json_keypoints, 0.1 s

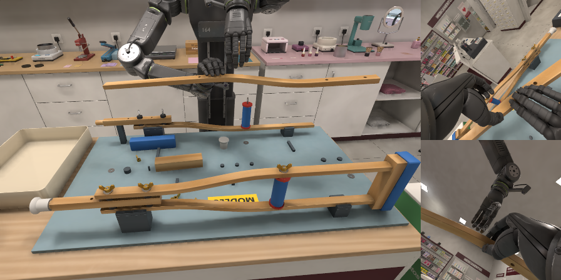R 583 -51 342, 98 20 -4, 4 0 100, 8, tips 12 29 104, 18 50 105, 3 49 105, -10 48 102, -23 47 91. L 598 -22 388, -2 5 -100, -99 17 2, 39, tips 13 -13 104, 18 -65 105, 3 -66 106, -10 -66 103, -23 -68 92. Base. Camera 1207 -118 551, -83 5 -55, 7 100 -1
{"right": {"points": [465.2, -75.0, 346.1, 582.0, -50.6, 327.4, 583.1, -50.5, 355.8], "thumb": [12.4, 28.6, 104.3], "index": [17.8, 49.9, 105.0], "middle": [3.3, 49.4, 104.8], "ring": [-10.3, 48.5, 102.4], "little": [-22.9, 47.1, 91.4]}, "left": {"points": [599.5, -27.5, 507.5, 568.3, -16.8, 388.4, 626.9, -26.6, 387.0], "thumb": [12.7, -13.4, 104.5], "index": [17.7, -65.2, 105.0], "middle": [3.5, -65.6, 105.6], "ring": [-10.5, -66.2, 102.6], "little": [-22.6, -67.7, 91.5]}, "base": [0.0, 0.0, 0.000]}

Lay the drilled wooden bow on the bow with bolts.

{"right": {"points": [465.4, -74.9, 346.1, 582.4, -50.4, 331.8, 583.2, -50.4, 351.7], "thumb": [16.2, 54.6, 92.3], "index": [16.5, 34.8, 99.0], "middle": [3.8, 42.6, 101.9], "ring": [-9.9, 45.7, 101.5], "little": [-22.8, 47.4, 91.4]}, "left": {"points": [603.5, -37.3, 484.1, 569.2, -18.0, 366.9, 627.7, -29.2, 363.1], "thumb": [12.8, -13.2, 104.5], "index": [17.7, -65.3, 105.0], "ring": [-10.5, -66.3, 102.6], "little": [-22.7, -67.9, 91.5]}}
